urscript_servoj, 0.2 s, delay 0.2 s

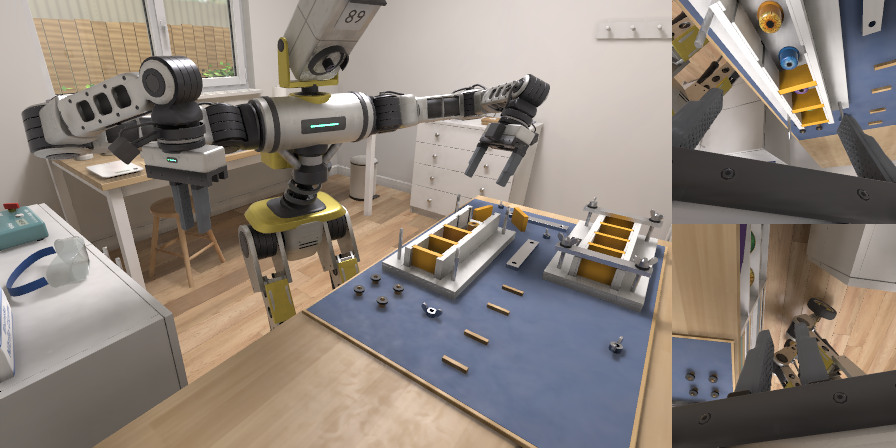R joints 122 81 -98 119 -74 107 92, 330 -350 201, 0 0 -100, -78 -62 0, 22. L joints 107 85 -93 113 -57 88 104, 348 300 181, -1 -49 -87, 96 -25 13, 110. Torso joints 372. Base. Camera 904 -432 452, -78 46 -42, 50 86 1
servoj([2.1216, 1.4083, -1.7176, 2.0770, -1.2923, 1.8709, 1.6027]) # right
rq_move(205) # right
servoj([1.8742, 1.4878, -1.6250, 1.9697, -1.0019, 1.5379, 1.8211]) # left
rq_move(0) # left
set_torso([0.372])
set_base([0.000, 0.000, 0.0000])

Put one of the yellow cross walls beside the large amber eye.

servoj([1.8951, 1.4725, -1.5941, 1.9526, -1.2605, 1.7392, 1.9760]) # left
set_base([0.000, 0.000, 0.0002])
